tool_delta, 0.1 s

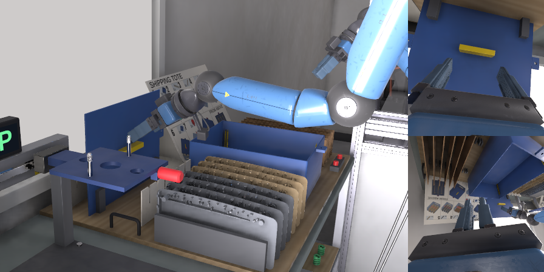R 370 240 1473, -65 75 -12, 17 0 -98, 16. L -138 352 1161, -72 61 34, -43 0 -90, 94. Base. Camera 549, 1 30 95, 100 -3 0

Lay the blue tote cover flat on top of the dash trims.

R500500500 L520500514500500500500 B500500500
